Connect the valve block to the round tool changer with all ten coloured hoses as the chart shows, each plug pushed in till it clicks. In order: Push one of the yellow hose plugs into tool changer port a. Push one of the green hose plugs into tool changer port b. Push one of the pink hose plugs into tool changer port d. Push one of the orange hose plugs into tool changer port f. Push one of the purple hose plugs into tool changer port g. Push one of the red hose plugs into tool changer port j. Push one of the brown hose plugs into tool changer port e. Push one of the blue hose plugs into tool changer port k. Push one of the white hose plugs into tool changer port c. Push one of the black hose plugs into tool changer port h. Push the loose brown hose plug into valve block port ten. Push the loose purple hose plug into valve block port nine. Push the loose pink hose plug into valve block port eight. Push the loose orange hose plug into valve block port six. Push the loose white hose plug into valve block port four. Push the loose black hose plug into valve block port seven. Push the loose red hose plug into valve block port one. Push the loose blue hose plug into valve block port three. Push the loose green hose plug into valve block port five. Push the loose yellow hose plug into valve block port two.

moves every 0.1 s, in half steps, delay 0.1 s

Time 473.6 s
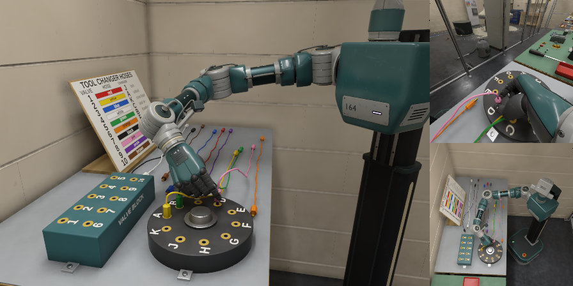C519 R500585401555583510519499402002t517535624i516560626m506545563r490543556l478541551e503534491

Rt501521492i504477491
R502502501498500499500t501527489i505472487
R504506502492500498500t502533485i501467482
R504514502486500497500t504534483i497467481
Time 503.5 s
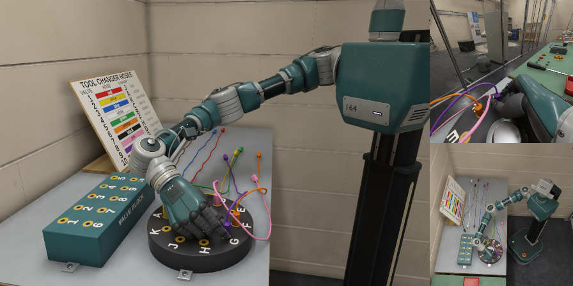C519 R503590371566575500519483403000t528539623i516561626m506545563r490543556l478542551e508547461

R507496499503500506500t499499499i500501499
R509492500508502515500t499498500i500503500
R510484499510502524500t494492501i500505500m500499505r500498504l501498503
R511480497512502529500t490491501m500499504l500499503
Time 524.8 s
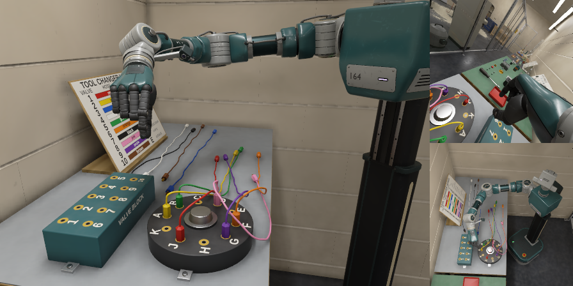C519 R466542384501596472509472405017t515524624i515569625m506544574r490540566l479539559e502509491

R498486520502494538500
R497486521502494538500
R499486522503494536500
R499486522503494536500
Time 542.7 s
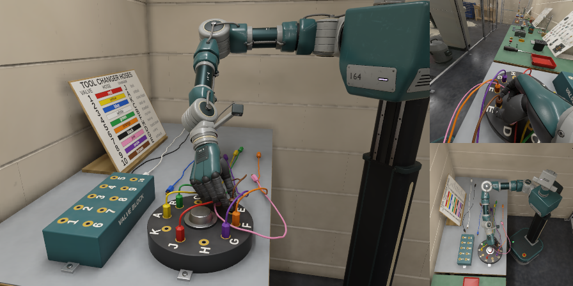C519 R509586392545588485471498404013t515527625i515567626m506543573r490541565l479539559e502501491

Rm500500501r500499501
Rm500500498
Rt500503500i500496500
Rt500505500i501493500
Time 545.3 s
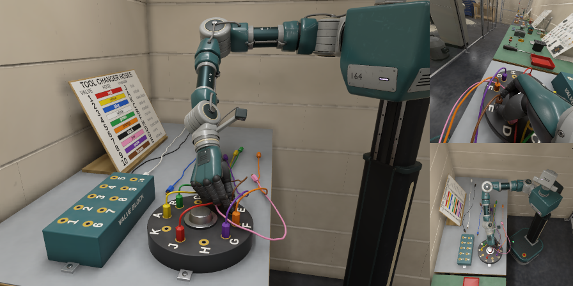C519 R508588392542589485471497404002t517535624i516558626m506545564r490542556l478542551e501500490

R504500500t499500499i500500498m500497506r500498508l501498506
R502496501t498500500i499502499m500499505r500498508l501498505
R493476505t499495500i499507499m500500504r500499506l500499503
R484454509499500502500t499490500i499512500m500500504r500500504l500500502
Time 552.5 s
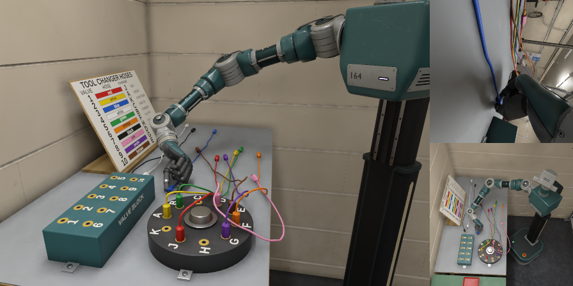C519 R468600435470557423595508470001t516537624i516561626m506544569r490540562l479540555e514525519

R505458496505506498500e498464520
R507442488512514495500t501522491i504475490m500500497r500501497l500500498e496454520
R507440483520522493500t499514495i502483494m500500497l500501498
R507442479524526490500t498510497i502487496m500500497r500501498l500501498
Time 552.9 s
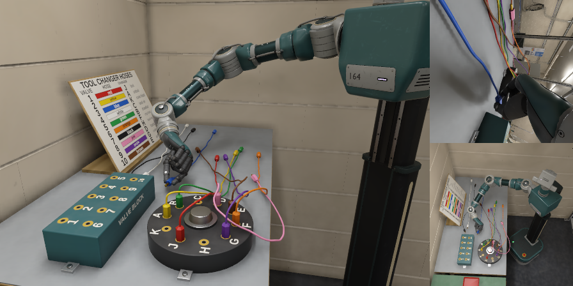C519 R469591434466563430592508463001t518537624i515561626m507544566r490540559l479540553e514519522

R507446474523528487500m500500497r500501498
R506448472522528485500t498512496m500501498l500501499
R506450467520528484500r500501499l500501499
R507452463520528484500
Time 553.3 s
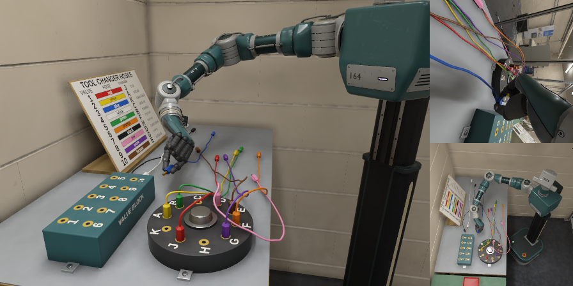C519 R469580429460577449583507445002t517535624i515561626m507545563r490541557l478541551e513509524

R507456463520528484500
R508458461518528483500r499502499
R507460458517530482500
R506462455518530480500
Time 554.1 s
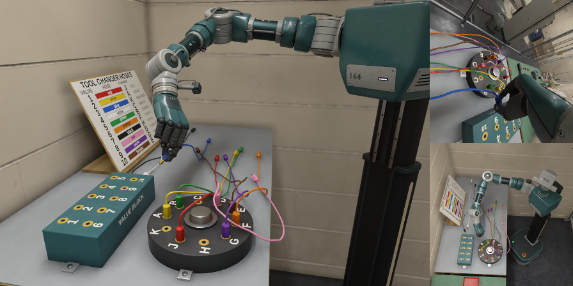C519 R471565413472595487555505417003t516535624i515561626m507545563r490543556l478542551e505490506

R505478453511528479500
R505482453510528478500
R503484452508528477500
R504490455506528476500
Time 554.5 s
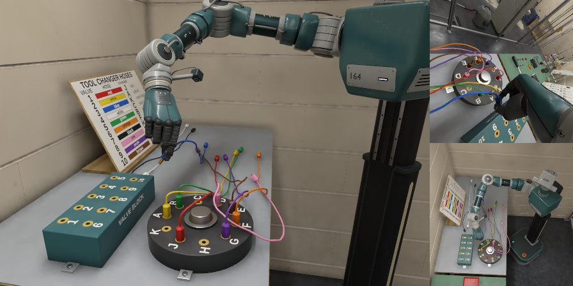C519 R472561403487599499537504407003t516535624i515561626m507545563r490543556l478542551e503485494

R503494456506528476500
R503496456504528475500
R505500457502528476500
R503504461502530476500
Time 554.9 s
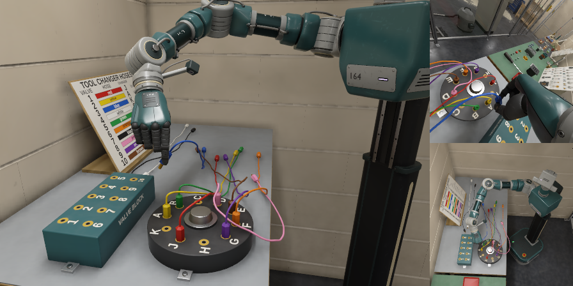C519 R473560392510599503515502401003t516535624i515561626m507545563r490543556l478542551e502486481

R502508462502530476500
R503512465499528477500
R504518468497528476500
R502522471495528475500
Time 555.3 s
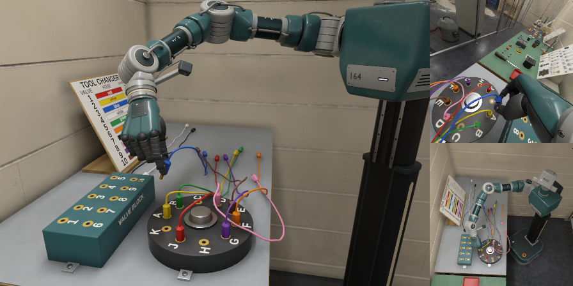C519 R474562384529596499493501400003t516535624i515561626m507545563r490543556l478542551e502490474

R503526474495528477500
R503530477495528477500
R502536480494528478500
R501544485492528477500
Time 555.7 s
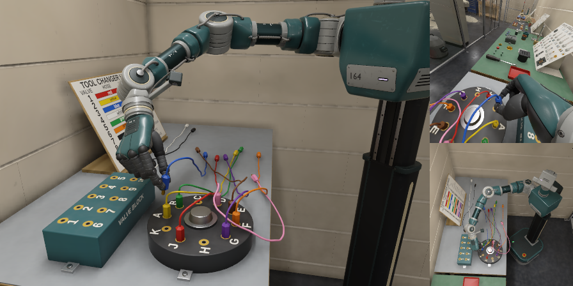C519 R474569379544589487472500404003t516535624i515561626m507545563r490543556l478542551e502498472

R502550488491526479500
R504554493493518487500
R505548496
R505530496498502499500
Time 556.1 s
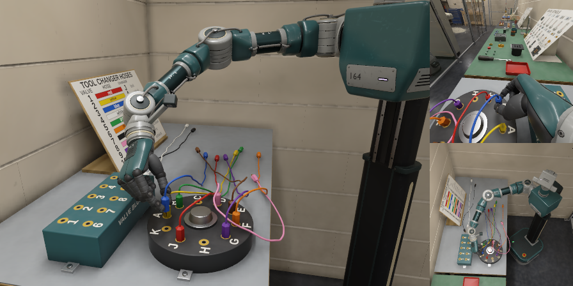C519 R474580377551583477460499408003t516535624i515561626m507545563r490543556l478542551e502509471

hold
hold
hold
hold
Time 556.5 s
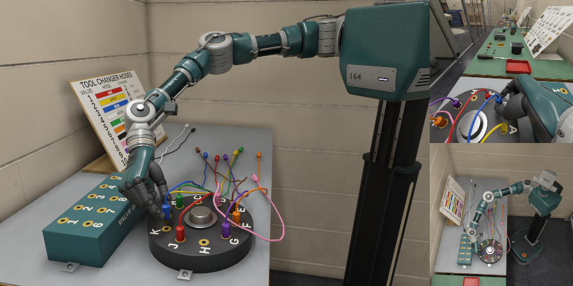C519 R474581376552582476460499409003t516535624i515561626m507545563r490543556l478542551e502510471

R504504502503500499500
R503508506
R504508505
R504508502
R503508499
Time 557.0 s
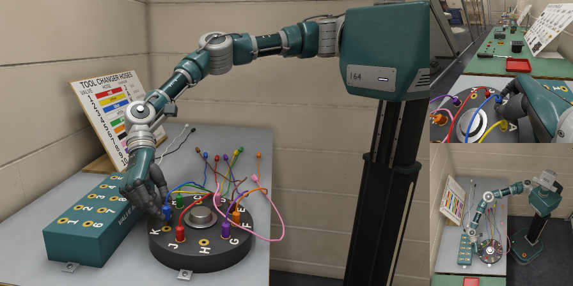C519 R474583377552582477460500409003t516535624i515561626m507545563r490543556l478542551e503511471

R503510499
R505510498
R504510500
R503506499
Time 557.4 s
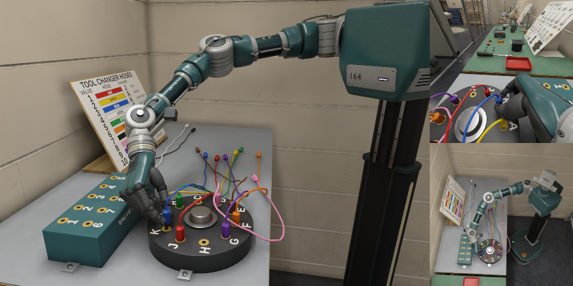C519 R474586377552582477460500408002t516535624i515561626m507545563r490543556l478542551e503513470

Rt499514495
Ri502486496
Rt499517493i503484494
Rt500521492i504479492
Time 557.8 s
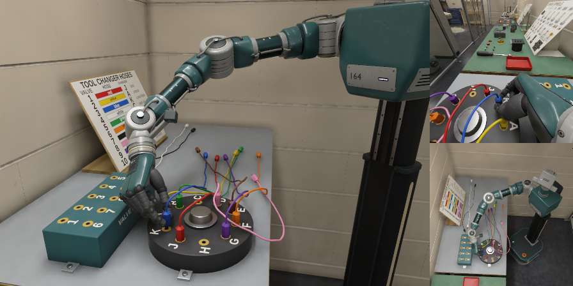C519 R474586377552582477460500409002t516536624i515561626m507545563r490543556l478542551e503513470

R504506500t500523490i504477490
R506510501t501526489i504475489
R506510501t501527488i505474488
R504510502
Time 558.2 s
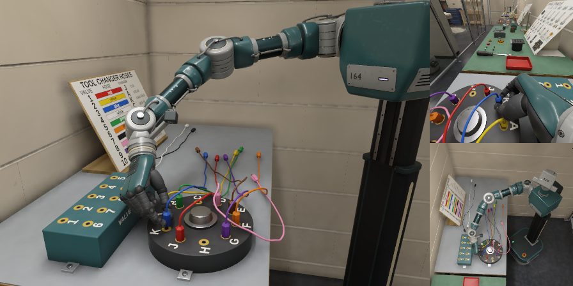C519 R474587377552582477460500409001t516536624i516560625m507545563r490543556l478542551e503513470

hold
hold
Rt503526489i505472488
hold
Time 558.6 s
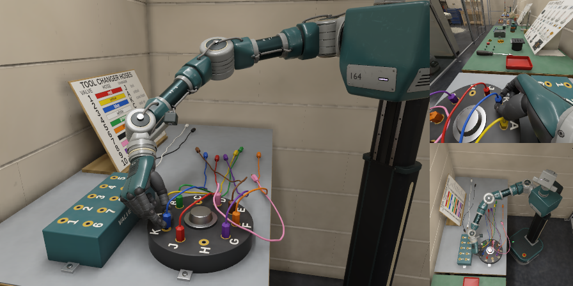C519 R474587377552582477460500409001t516536624i516560625m507545563r490543556l478542551e503514469

hold
R505508503
R505512503
hold
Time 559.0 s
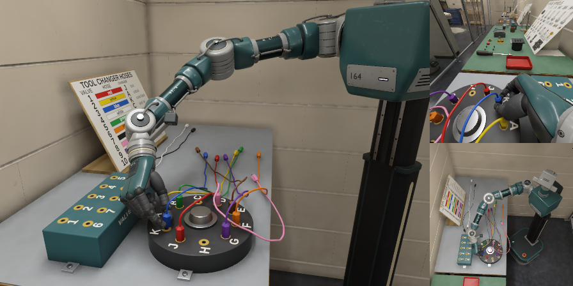C519 R474587377552582476460499409001t517536624i515560626m507545563r490543556l478542551e503514469

R505510503
hold
Rt500526488
Rt499520492i504479491
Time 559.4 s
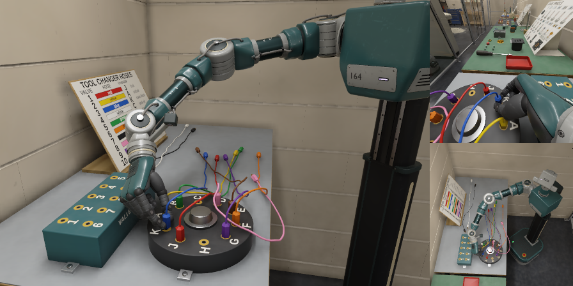C519 R474588377552582476459499409001t518537624i515560626m507545563r490543556l478542551e503515469

R505504503t499507498i501492498
R504498500t500499500i500501500
Rt500499500
R504498500501500503500t500498500i500501500
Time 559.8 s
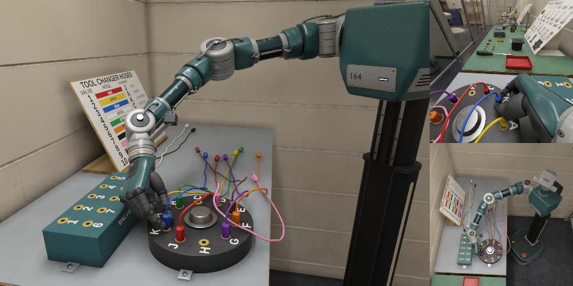C519 R474587377552582477460500409003t518535624i515562626m507545563r490543556l478542551e503514469

R505494498502500508500t500498500i500502500
R508490498506500515500t499494500i499504500m500500502r500499501l500499501
R507486495508500518500t498493500m500501504r500499502
R507488495507500517500t498495500i500502499m500499506r500498506l501498505
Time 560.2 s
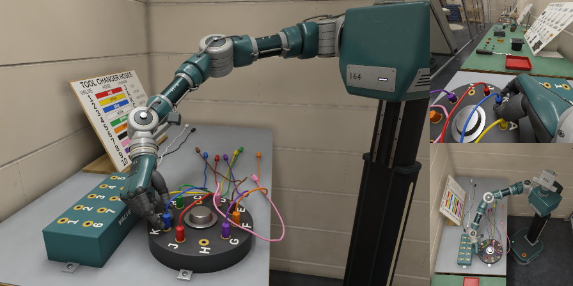C519 R474587377547585478460499409007t518532624i515564626m507545563r490543556l478541551e503511470

R506492497t498498500i500500499m500497506r500499504l501499503
R503496499501500503500i500499500m500499506r500499506l501499503
Rm499500505r500499505l501499504
Rt500503500i500498500r500499505l501499505
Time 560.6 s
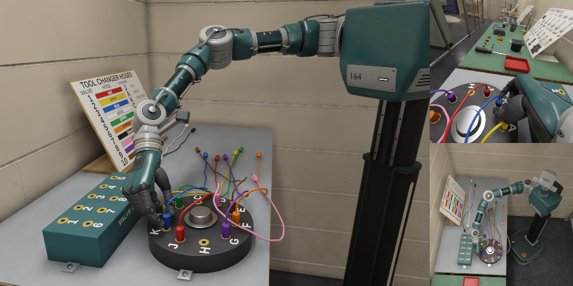C519 R474585377540589481460499409012t515527624i515566625m507543572r490541563l478539556e502506470

Rt500504500i501494500l500500503
Rt500504500m500500501
Rt499504500i500495500
Rt499504500i500494500
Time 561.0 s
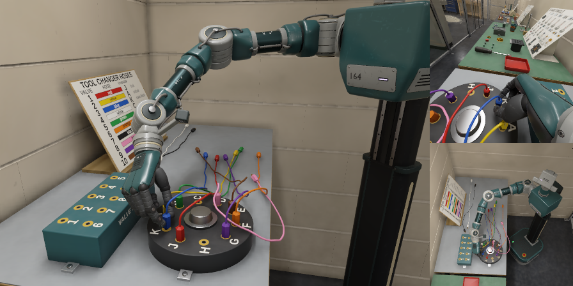C519 R474585376540589481460499409007t515531624i516562626m506544574r490540566l478539559e502506470

R504500500t500504500
Rt501506498i501493497r500500499
Rt502519493i503481491m500500497r500500497l501501498
Rt504530486i506470484
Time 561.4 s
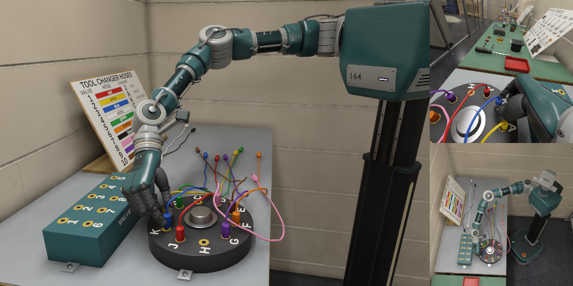C519 R474585376540589481460499409003t515533625i516559626m506544574r490540566l478539559e502506470

Rt504532484i506468483m500500497r500500497l501500497
Rt504532485m500500497r500500497l500500498
Ri506468483m500500497r500500497l500500498
Rm500500497r500500497l500500498
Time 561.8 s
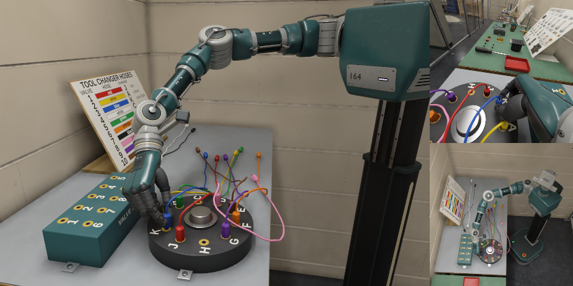C519 R474586377540589481460499409001t515535623i517558625m506544571r490540562l479540556e502506471

R504502500m500500497r500501497l501501498
R504508502
R504516505t505531485m500500497r500501497l500501498
R504522505502500501500
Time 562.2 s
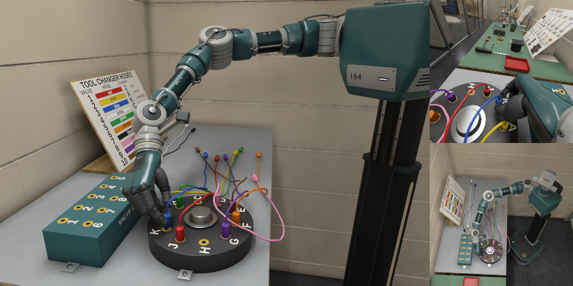C519 R474586377540589481460498409001t515535624i516558625m506544567r490541559l479541554e502506471

R504528505m500500497r500501498l500500498
R506532506
R508534507
R509530505m500501499r500501499l500501499
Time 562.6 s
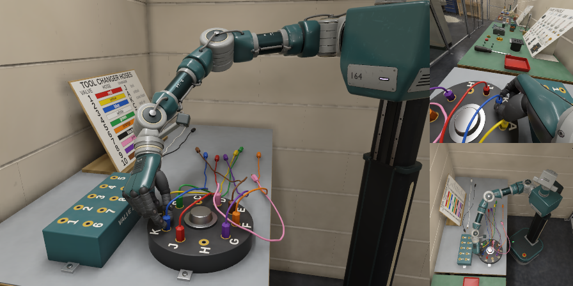C519 R474588377540590480459498409001t517535623i517558625m506544564r490542557l478541551e502508470

R511530506
Rt502531485i506467482r499501499
hold
hold
R507514504t501528487i505470485m500500501r500500501l500500501
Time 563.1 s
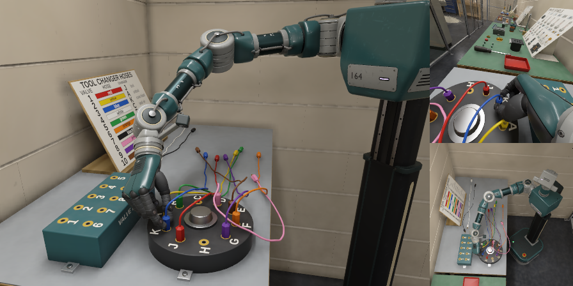C519 R474588377540589480459498409001t517535623i516558625m506545563r489543556l478542551e502509470

R504502500502500501500t500515494i502483493m500500502r500499504l500500503
R504500500t499499500i500500499m500500506r501498509l501498506
R503498504t498497501i499504500m500499506r500499506l501498505
R494478511t498491501i499511500
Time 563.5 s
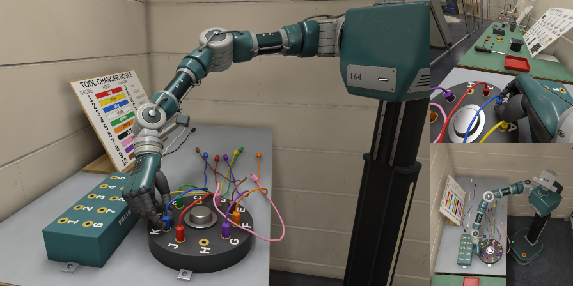C519 R474587377540590480459498409005t516533624i516561625m506544568r490541563l479540556e502508470

R483456518t499488501i499512501m500500502r500500502l500500502
R478442529502494505500t500492500m500500502
R477444538505486512500t500497500i500502500m500500502r500500502l500500502
R480454541508478518500t500499500i500498500m500500502r500499501
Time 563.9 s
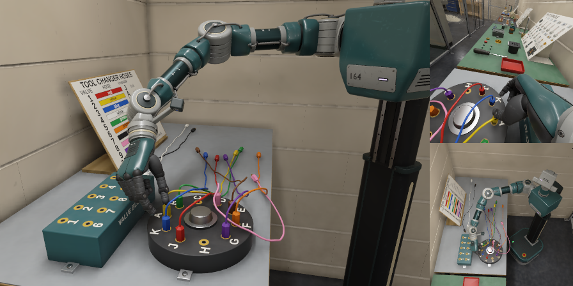C519 R470578382538591482462498407019t515524624i515572626m506544571r490541565l478540558e501503474

R483466539509474521500m500500502
R486474538508472523500t500501500m500500502l501499501
R487476541507470524500
R489478546507470524500m500500502
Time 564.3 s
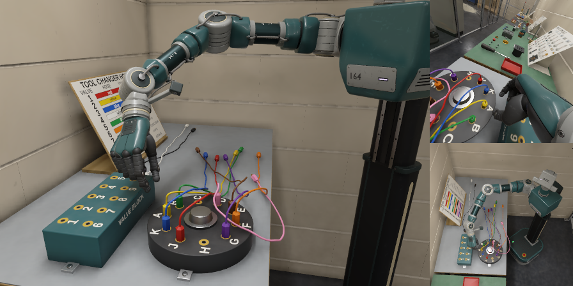C519 R465572391525597494481499402018t515524624i515570626m507544573r490540566l479539559e501495478

R488480551505472525500
R487484552503472524500
R489488553503472524500
R488490555500472525500
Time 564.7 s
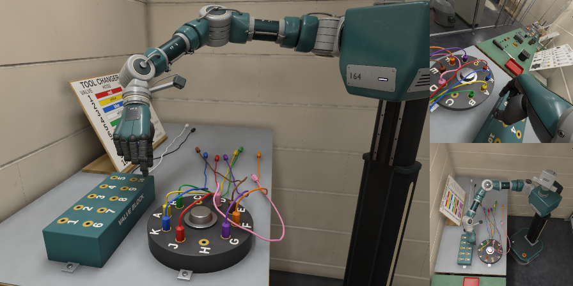C519 R461568403506600501502501400017t515524624i515570626m507544574r490540566l479539560e502491485

R489494558498472524500
R491498559498472524500
R491500559497472526500
R490500561496472525500
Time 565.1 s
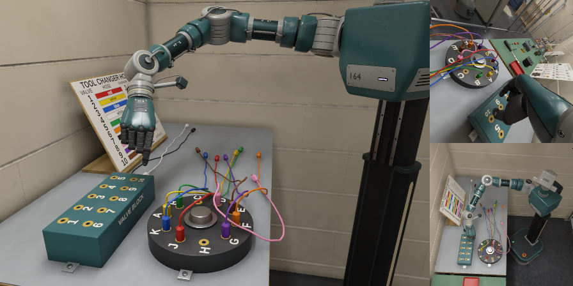C519 R457567417484599499526503403017t515524624i515570626m507544574r490540566l479539560e503490500

R490502561494472524500
R492508561492472523500
R493510560492472523500
R491512559490472522500
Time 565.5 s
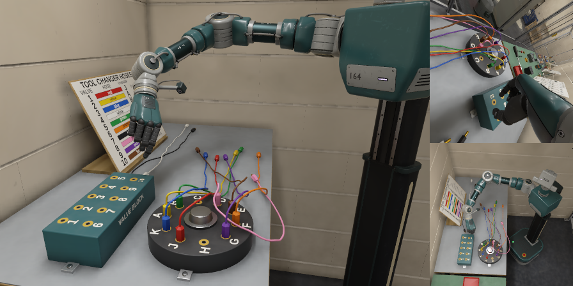C519 R454568429470595490543504410017t515524624i515570626m507544574r490540566l479539560e506493510

R492514557489472524500
R490516556488474523500
R491516554486472522500
R492520553485472519500
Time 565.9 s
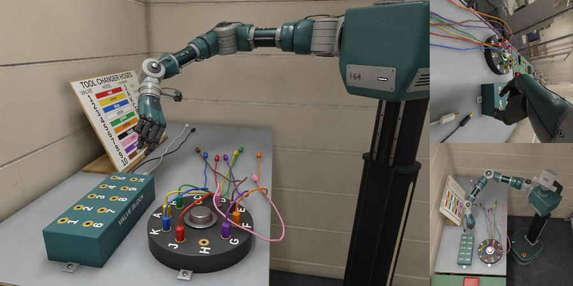C519 R450572442457586472562506422017t515524624i515570626m507544574r490540566l479539560e512501523

R494522549485472519500
R494524545484472521500
R493526542482472520500
R493528537482472517500
